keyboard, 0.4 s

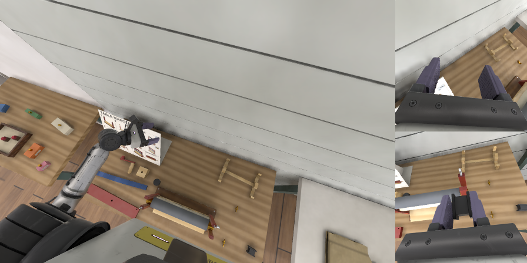R 37 665 -272, 29 53 80, 94 0 -34, 31. L -206 611 230, 77 52 35, 42 0 -91, 70. Base. Camera 1003, 0 93 36, 100 0 0

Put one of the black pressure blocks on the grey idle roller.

R> d6 f1 w17 x6
